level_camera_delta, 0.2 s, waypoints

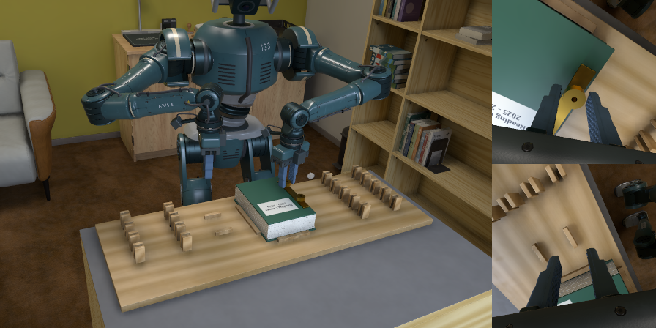R -65 619 1087, 0 100 -1, -17 1 98, 31. L 164 687 1167, 1 100 0, 74 -1 67, 31. Base. Camera 1609, 3 48 88, 100 -6 0

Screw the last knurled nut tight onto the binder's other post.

R500500500 L500500500500445500500
